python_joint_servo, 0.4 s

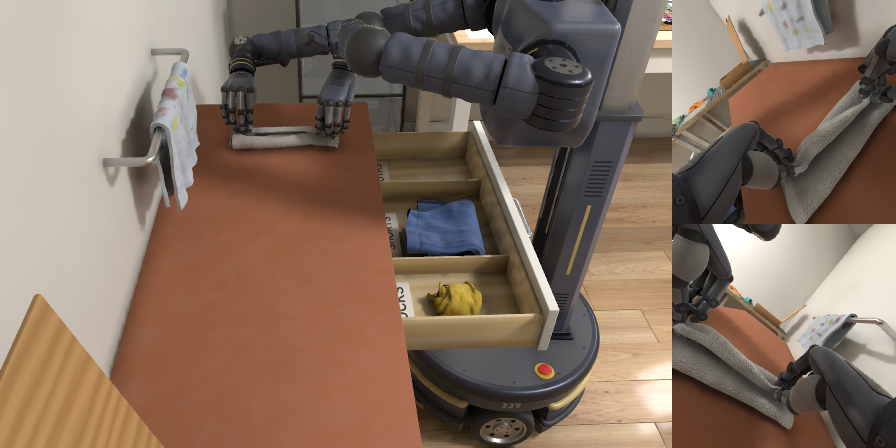R joints 68 14 -53 26 128 -86 -96, 653 -70 788, -4 60 -80, -7 80 60, 0, tips 15 39 125, 21 55 127, 5 53 127, -13 49 122, -28 51 110. L joints 95 -17 -109 73 84 -115 166, 473 -62 789, 13 12 -98, -21 -97 -15, 0, tips 15 -41 125, 26 -53 126, 2 -53 126, -13 -50 122, -28 -52 110. Torso joints 537. Base. Camera 406 1213 1550, 2 -77 -63, -100 -3 0
right.servo_j([1.193, 0.246, -0.933, 0.454, 2.229, -1.492, -1.672])
right.gripper.move(0.000)
right.move_thumb(0.015, 0.039, 0.125)
right.move_index(0.021, 0.055, 0.127)
right.move_middle(0.005, 0.053, 0.127)
right.move_ring(-0.013, 0.049, 0.122)
right.move_little(-0.028, 0.051, 0.110)
left.servo_j([1.656, -0.294, -1.904, 1.279, 1.473, -2.003, 2.898])
left.gripper.move(0.000)
left.move_thumb(0.015, -0.041, 0.125)
left.move_index(0.026, -0.053, 0.126)
left.move_middle(0.002, -0.053, 0.126)
left.move_ring(-0.013, -0.050, 0.122)
left.move_little(-0.028, -0.052, 0.110)
torso.move(0.537)
base.move(0.000, 0.000, 0.000)

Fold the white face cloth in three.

right.servo_j([1.179, 0.312, -0.963, 0.610, 2.189, -1.418, -1.591])
right.gripper.move(0.031)
right.move_thumb(0.015, 0.024, 0.124)
right.move_index(0.021, 0.069, 0.125)
right.move_middle(0.004, 0.069, 0.125)
right.move_ring(-0.012, 0.068, 0.122)
right.move_little(-0.028, 0.068, 0.109)
left.servo_j([1.632, -0.272, -1.848, 1.285, 1.443, -2.006, 2.893])
left.gripper.move(0.042)
left.move_thumb(0.015, -0.018, 0.124)
left.move_index(0.020, -0.074, 0.125)
left.move_middle(0.004, -0.072, 0.125)
left.move_ring(-0.012, -0.069, 0.122)
left.move_little(-0.028, -0.072, 0.110)
torso.move(0.535)
